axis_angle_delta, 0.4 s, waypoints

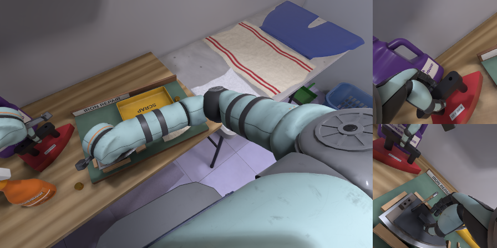R 411 38 77, 0 -1 -100, 100 -5 0, 28, tips 13 19 104, 18 59 106, 4 60 105. L 544 255 88, 0 0 -100, -88 -48 0, 24, tips 12 -20 104, 17 -56 105, 3 -56 105. Base. Camera 87 -33 621, 43 -27 -86, -49 -87 3

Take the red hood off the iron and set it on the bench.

right position: 0.0 0.1 -2.1; rotation: 0.84 -0.33 0.44 0.1; gripper: 1.4; thumb: 0.0 0.5 0.0; index: 0.0 -0.9 0.0; middle: 0.0 -0.7 0.0
left position: 0.0 0.0 1.5; rotation: 0.10 -0.06 0.99 0.5; gripper: 3.1; thumb: 0.0 0.3 0.0; index: 0.0 -0.4 0.0; middle: 0.0 -0.4 0.0
base: 0.0 0.0 0.0
